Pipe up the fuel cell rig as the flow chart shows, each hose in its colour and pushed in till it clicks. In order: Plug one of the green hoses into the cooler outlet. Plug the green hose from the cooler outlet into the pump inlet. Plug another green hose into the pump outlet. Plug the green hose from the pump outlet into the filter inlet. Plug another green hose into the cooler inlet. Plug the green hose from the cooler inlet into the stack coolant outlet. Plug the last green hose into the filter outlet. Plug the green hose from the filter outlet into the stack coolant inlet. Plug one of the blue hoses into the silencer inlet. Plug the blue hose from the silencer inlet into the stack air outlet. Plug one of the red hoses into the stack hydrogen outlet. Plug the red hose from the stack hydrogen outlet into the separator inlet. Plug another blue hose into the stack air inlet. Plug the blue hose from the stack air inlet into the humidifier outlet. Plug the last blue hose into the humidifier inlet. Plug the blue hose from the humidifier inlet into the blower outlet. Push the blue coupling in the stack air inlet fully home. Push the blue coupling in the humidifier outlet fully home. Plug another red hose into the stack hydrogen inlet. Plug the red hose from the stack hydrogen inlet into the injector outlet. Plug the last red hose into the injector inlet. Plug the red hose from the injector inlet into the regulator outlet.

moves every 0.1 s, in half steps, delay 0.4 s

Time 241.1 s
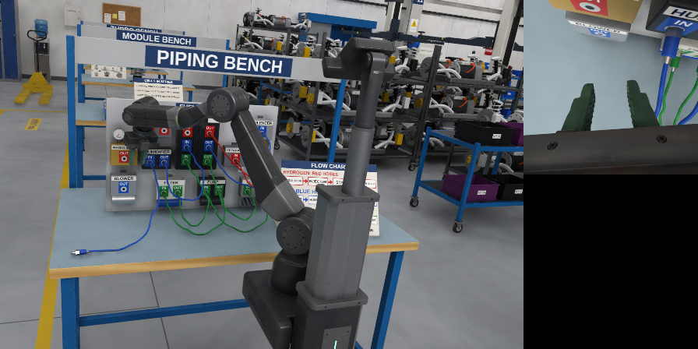C517 R395629655479594527577499564034e482552588

R486540427501462504500
R486540427501462504500
R486540427501460502500
R486540427499460502500
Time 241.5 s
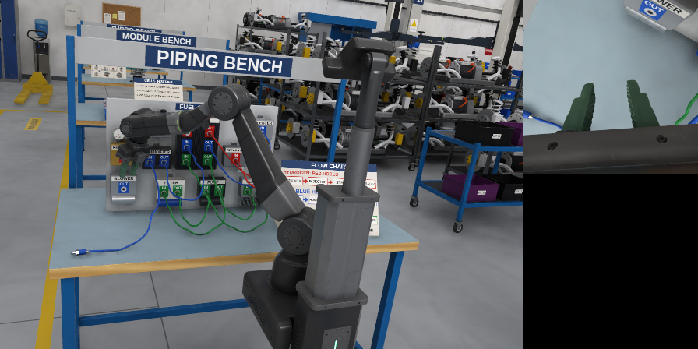C517 R391638640470593521554499584034e483549583

R488542428499462502500
R488542428499462504500
R488544428499460504500
R488542428499460504500
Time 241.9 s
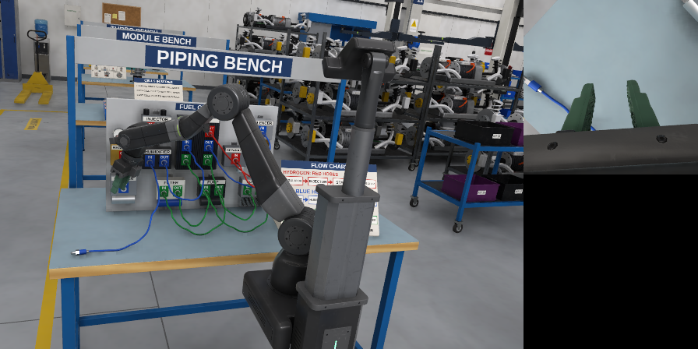C517 R388647624463592512528499596034e482549579

R488542428499460502500
R487542430499460502500
R487542430499462504500
R488538432499462504500
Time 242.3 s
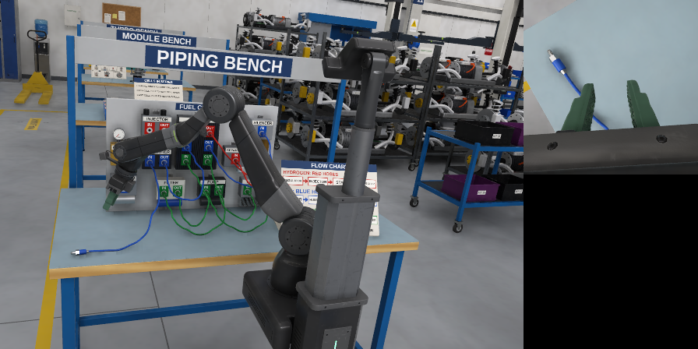C517 R385656609460591500499500600034e479551576

R489536436498466501500
R492536456498474501500
R496536472498484501500
R500520487499492502500
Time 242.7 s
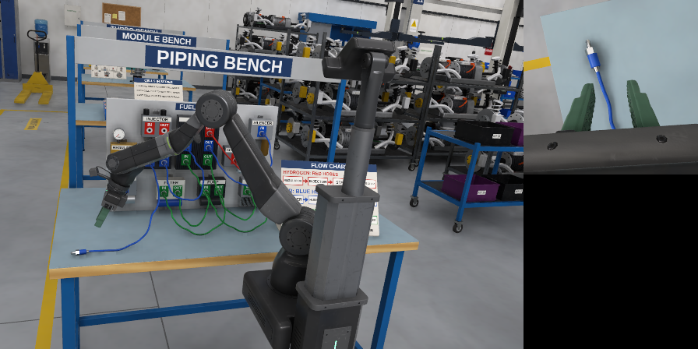C517 R382666594460591488471499596034e474555573

R502506494
R502498499500500500500
hold
R499502502
